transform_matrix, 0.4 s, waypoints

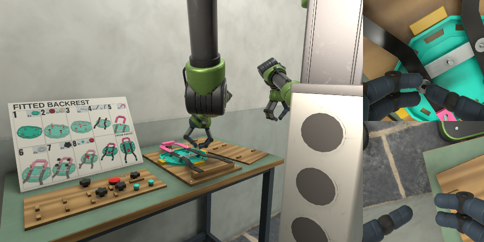R 307 -427 159, 0 0 -100, 15 99 0, 23, tips 0 -20 129, 12 20 131, -12 20 131. L 440 -79 59, 4 6 -100, 56 82 7, 4, tips 0 11 129, 12 -10 131, -12 -10 131. Base. Camera -286 511 355, 80 -56 -19, -57 -82 0
right matrix: -0.989 0.149 0.002 0.307 0.149 0.989 -0.004 -0.427 -0.002 -0.003 -1.000 0.159; gripper: 0.023; thumb: 0.000 -0.020 0.129; index: 0.012 0.020 0.131; middle: -0.012 0.020 0.131
left matrix: -0.827 0.561 0.036 0.440 0.562 0.825 0.062 -0.079 0.005 0.072 -0.997 0.059; gripper: 0.004; thumb: 0.000 0.011 0.129; index: 0.012 -0.010 0.131; middle: -0.012 -0.010 0.131
base: 0.000 0.000 0.000

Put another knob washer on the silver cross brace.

right matrix: -0.989 0.149 0.002 0.307 0.149 0.989 -0.005 -0.426 -0.003 -0.004 -1.000 0.159; index: 0.012 0.019 0.131; middle: -0.012 0.019 0.131
left matrix: -0.826 0.563 0.036 0.439 0.564 0.824 0.054 -0.082 0.001 0.064 -0.998 0.054; gripper: 0.001; thumb: 0.000 0.005 0.126; index: 0.012 -0.005 0.129; middle: -0.012 -0.006 0.128
